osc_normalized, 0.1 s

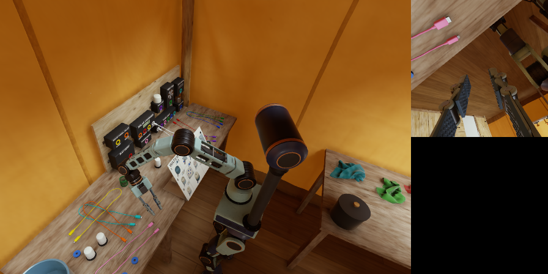R 402 235 178, -60 9 -80, -37 -91 17, 35. Base. Camera -4 734 1271, 25 -70 -67, -91 -41 9

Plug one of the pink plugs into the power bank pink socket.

[-0.012, 0.009, -0.029, -0.192, -0.026, -0.120, 0.49, 0.000, 0.000, 0.000]
